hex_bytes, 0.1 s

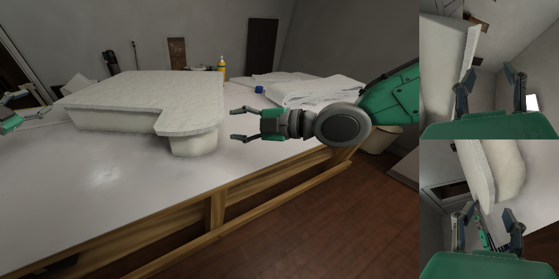R 72 209 339, -75 35 55, 4 87 -50, 55. L -598 193 461, 8 -9 99, -55 -84 -3, 56. Base. Camera 375, 0 61 79, 100 0 0

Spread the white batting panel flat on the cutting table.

81182483484881177F8598277BA8358408328CB849800800800
